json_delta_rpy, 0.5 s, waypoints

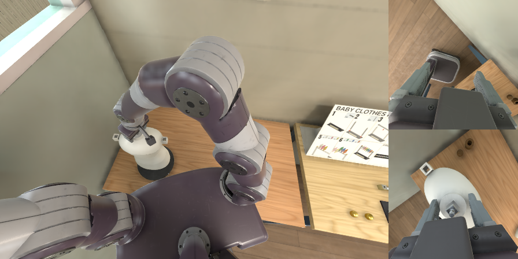R 352 127 367, 25 20 -95, 65 -76 1, 63. L 22 447 309, -1 4 -100, 99 14 -1, 94. Base. Camera 4 -15 908, 48 -13 -87, -27 -96 0

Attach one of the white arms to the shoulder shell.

{"right": {"position": {"x": -19.9, "y": -24.0, "z": 64.0}, "rotation": {"roll": -0.3, "pitch": 0.5, "yaw": 0.0}}, "left": {"position": {"x": 0.0, "y": -0.2, "z": 0.1}}, "base": {"forward": 0.0, "left": 0.1, "turn_left": 0.0}}
